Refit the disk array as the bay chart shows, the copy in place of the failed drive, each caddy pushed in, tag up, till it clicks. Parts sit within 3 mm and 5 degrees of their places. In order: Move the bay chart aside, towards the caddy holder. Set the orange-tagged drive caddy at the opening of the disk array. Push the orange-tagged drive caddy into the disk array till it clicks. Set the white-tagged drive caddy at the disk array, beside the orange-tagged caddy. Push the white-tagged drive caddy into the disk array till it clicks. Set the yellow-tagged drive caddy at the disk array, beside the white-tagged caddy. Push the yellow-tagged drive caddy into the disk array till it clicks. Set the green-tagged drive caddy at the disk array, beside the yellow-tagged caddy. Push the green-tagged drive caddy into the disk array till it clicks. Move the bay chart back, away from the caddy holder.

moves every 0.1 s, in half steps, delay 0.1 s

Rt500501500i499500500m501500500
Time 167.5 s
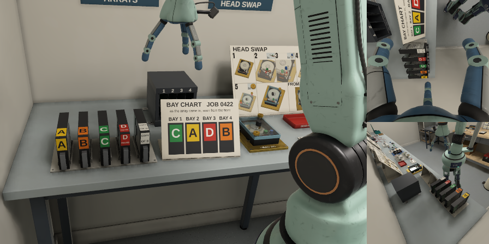C528 R499560456500600501470501405142t500418647i571541647m429541647e548487385

R501502503501504498500t500512500i490494500m510494500
R504506506499512497500
R505510510500522496500t500510499i491495499m509495499
R507514516500530494500t500507499i491495499m509495499
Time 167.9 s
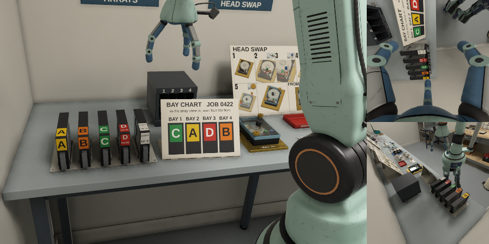C528 R499561458502600500462501408123t500430647i560535647m440535647e547488387

R508516518498534493500t500506500i490495500m510495500
R507516520499534491500t500505500i490494500m510494500
R507518520501536492500t500506500i489494500m511494500
R508516518501536492500t500507500i490494500m510494500
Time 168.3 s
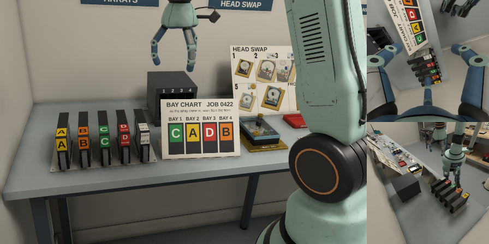C528 R501565462508600499439504421101t500437647i549528647m451528647e544490391

R510516519499536491500t500508500i490494500m510494500
R510518519499536491500t500508500i490494500m510494500
R509518521499536491500t500509500i490494500m510494500
R510516519500536494500t500509500i490494500m510494500
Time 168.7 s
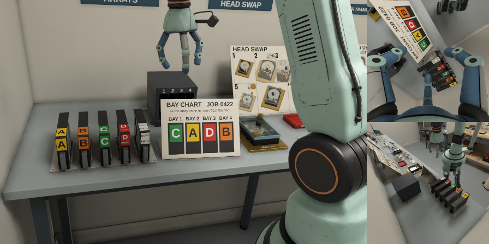C528 R504569466513599495420508441076t500448646i537521647m463521647e541492397

R508516518500536494500t500511500i490494500m510494500
R508518518499536491500t500512500i490494500m510494500
R507518520499536491500t500512500i491495500m509495500
R509518521499536491500t500512500i495497500m505497500
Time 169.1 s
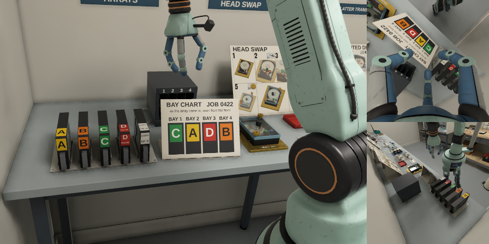C528 R506572470517598491407513465049t500462647i525515647m475515647e539496403

R509516521501536492500t500512500i496498500m504498500
R510518519501536492500t500504499i494497498m506497498
R510518519498534493500t500514495i479488490m521488490
R510518519498536493500t500505499i494496498m506496498
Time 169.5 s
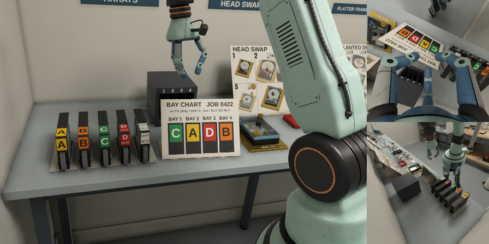C528 R508576474520597485402519491027t500473645i516510644m484510644e537499409

R509516521499536491500t500515495i486492492m514492492
R509516521501536492500t500497503i512507505m488507505
R508516518501536492500
R508518518499536491500
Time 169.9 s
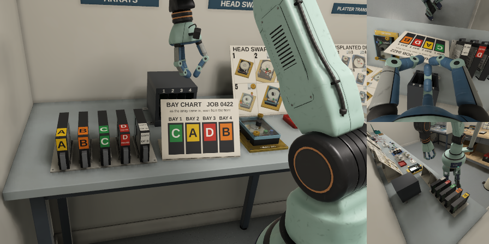C528 R510580478521596480405525519024t500478646i516510644m484509644e536504415

R510518519498534493500
R509518521500536494500i502501501
R510516519501536492500
R510516519499536491500
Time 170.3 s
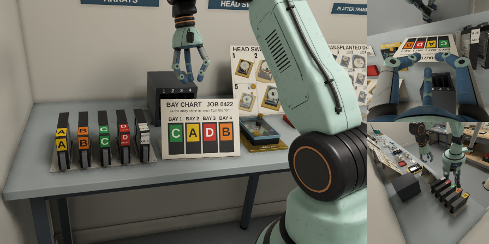C528 R512583482520594474415530543034t500475647i522513647m478513646e535509421

R509516521498536493500
R510518519498536493500
R512518520501536492500
R510518519501534492500
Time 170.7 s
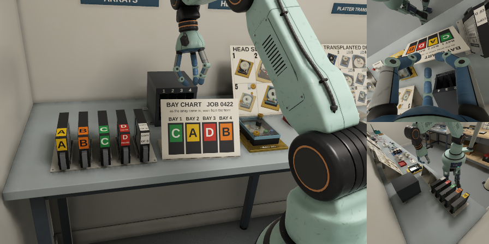C528 R514587486517593468432535565034t500475647i522513647m478513646e536514428

R510518519499536491500
R510516519499536491500
R509516521500536494500
R510516519500536494500
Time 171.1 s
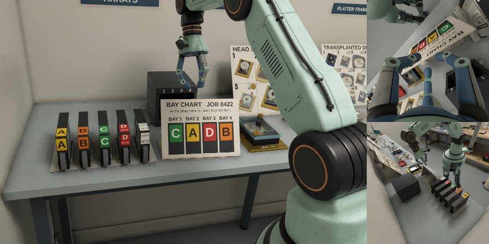C528 R516591490513592463454539580034t500475647i522513647m478513646e537519433

R512518520499536491500
R510516519498534493500
R508514514500528494500
R507510509500520496500
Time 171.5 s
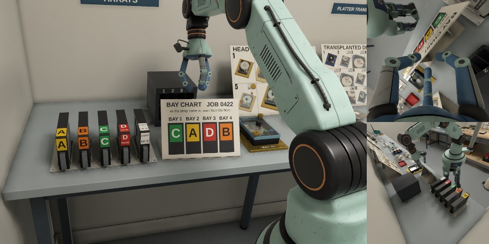C528 R518594494509591460478541588034t500475647i522513647m478513646e539523438

R502504505501512498500
R501502503
hold
R500500500
hold
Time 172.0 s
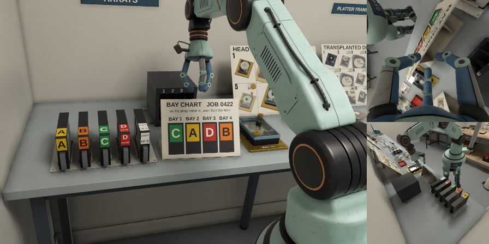C528 R518595495508591460483541590034t500475647i522513647m478513646e539524438

R501506498496500499500
R503514497492500499500
R506520496488500497500
R507524494486502497500t500502500i499499500
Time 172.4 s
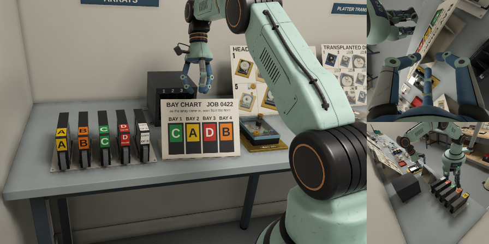C528 R519597494509589455483546587034t500475647i522513647m478513646e539527441

R504530489490502498500t500505500i495497500m504498500
R504532484t500505500
R505530483t500505500i495497500m504498500
R504526484t500505500i495497500m504498500
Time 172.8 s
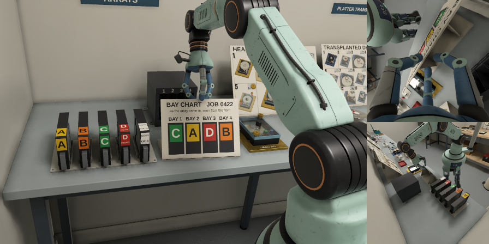C528 R520604491509587451485550585025t500481647i518510647m481511646e539529441

R502518490t500505500i495497500m504498500
Rt500505500i495497500m504497500
Rt500500499i495497500m504497500
Rt500499499i495497499m504497500
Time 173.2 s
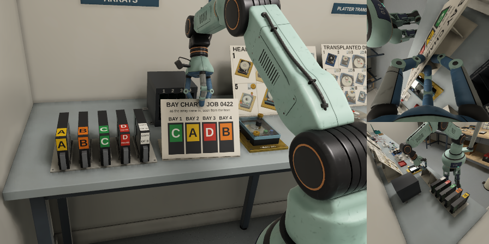C528 R520606489509587451484550585015t500484647i512507647m486508647e539528441

Ri495497499m504498500
Ri495497500m504498500
Ri496498500m504498500
Ri496498500m504497500
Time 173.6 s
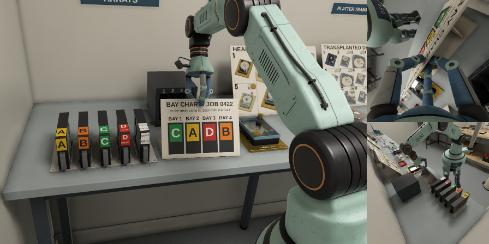C528 R520606490509587451484550585008t500483646i507504647m490506647e539528441

Ri497498500m505497500
Rm505497500
Rt500504499i493496496m507497496
Rt500503500i498500499m504498499
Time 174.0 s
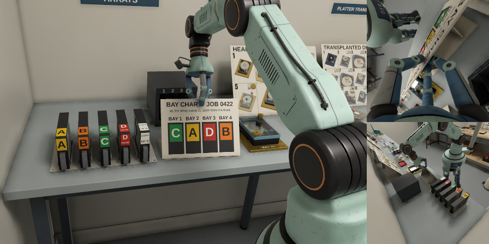C528 R520606490509587451484550585003t500484646i506501647m493503647e539528441

Rt500502500
Rt500512494i481491487m519490487
Rt500524484i467482469m533482469
Rt500531476i459478454m540478454
Rt500529478i460479455m539479456
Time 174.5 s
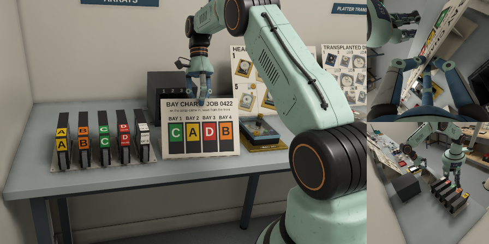C528 R520606490509587451485550585000t500488644i504500646m495501646e539528441

Ri461479456
R500490500m539480457
R500470500
R498452499500496500500t500528480
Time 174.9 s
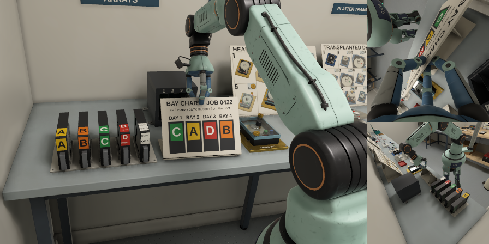C528 R520603490509587451484550585000t500488644i504501646m495501646e539527440

R498442499504488501500
R496442500507482503500
R493444497509476506500
R491444496510470506500
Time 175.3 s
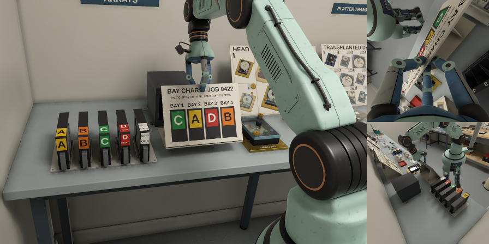C528 R519591490512589457472545585000t500488644i504501646m495501646e539521436

R490444498510468506500
R490444498510466506500
R492444499512466507500
R492444499512468507500
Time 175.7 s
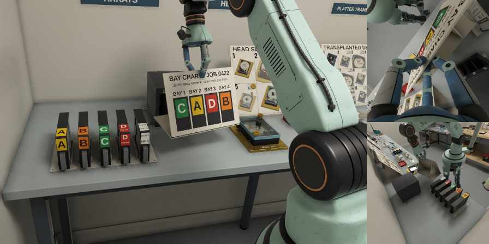C528 R518579490517593469449535579000t500488644i504500646m495501646e538514428

R491442496512468507500
R490444498512466507500
R490446498512466507500
R490450498513466505500
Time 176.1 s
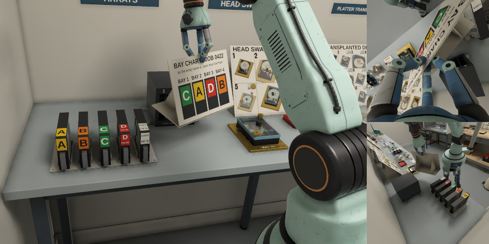C528 R516567490518597483429525566000t500488644i504500646m495501646e539507421

R486454499511468504500
R481460499510468506500
R478468500512466507500
R477474499510466506500
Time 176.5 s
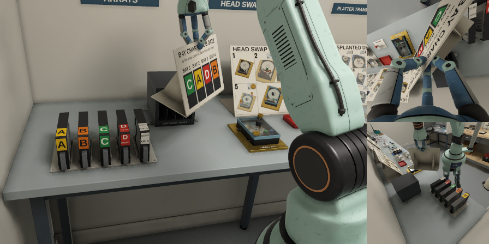C528 R512558490517598496414517548000t500488644i504500646m495501646e539502414

R474480501510466506500
R469486503510466506500
R467492502511466504500
R464498503509466504500
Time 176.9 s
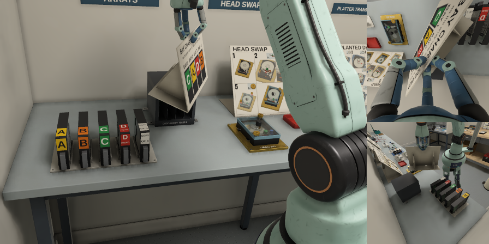C528 R505555491513599508404510525000t500488644i504500646m495501646e538499410

R463500502509466506500
R461502502509466506500
R463504502510466506500
R462504504511466504500
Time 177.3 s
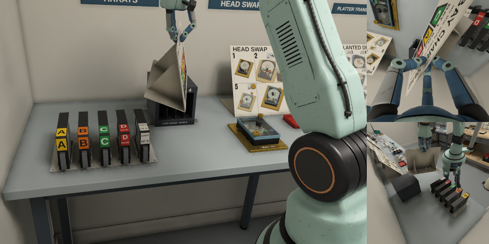C528 R496556492506598517400506499000t500488644i504500646m495501646e538498407

R459502505511466504500
R455504510509466504500
R454506514512466503500
R451508520513466501500
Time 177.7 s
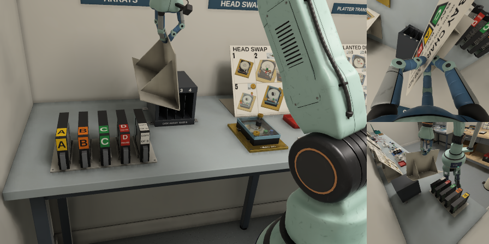C528 R487557494498597525404505474000t500488644i504500646m495501646e536499406

R447508524513466499500
R443508529515466500500
R440510532517466500500
R440510537518468498500
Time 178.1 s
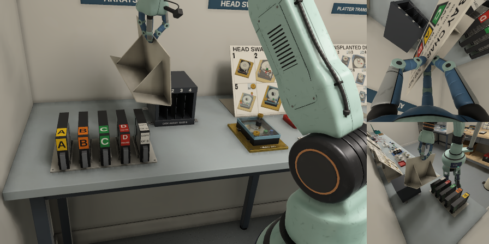C528 R474559501492594534414510451000t500488644i504500646m495501646e531503410

R437512540519470497500
R436514542517470496500
R439516540517468494500
R443520536517468494500
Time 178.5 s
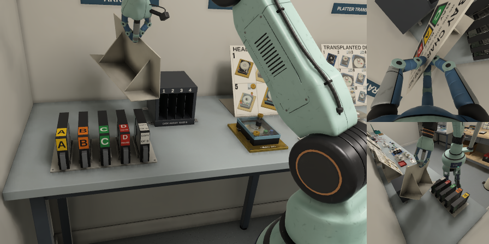C528 R459562511486589544431523432000t500488644i504500646m495501646e524512416

R448524529516468493500
R453528522514468491500
R457534515513468488500
R462538509510468487500
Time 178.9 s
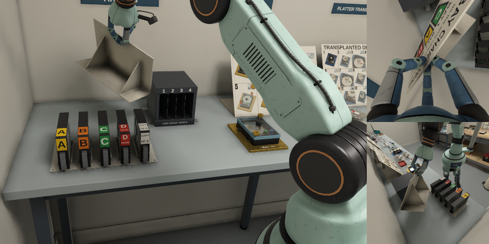C528 R450568515482586548448533421000t500488644i504500646m495501646e518520420

R470540501508470484500
R474542494508470484500
R477546489507470483500
R482548486505470481500
